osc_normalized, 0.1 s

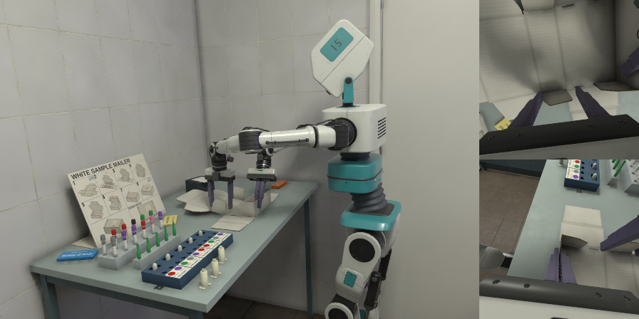R 412 204 46, -8 53 -84, 99 13 -1, 3. L 568 261 48, 4 0 -100, -99 -11 -4, 83. Base. Camera -352 1555 559, 52 -83 -19, -85 -52 -6

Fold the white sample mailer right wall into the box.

[0.000, 0.000, 0.000, 0.000, 0.000, 0.000, 1.00, -0.022, -0.003, 0.019, 0.000, 0.000, 0.000, -0.25, 0.000, 0.000, 0.000]
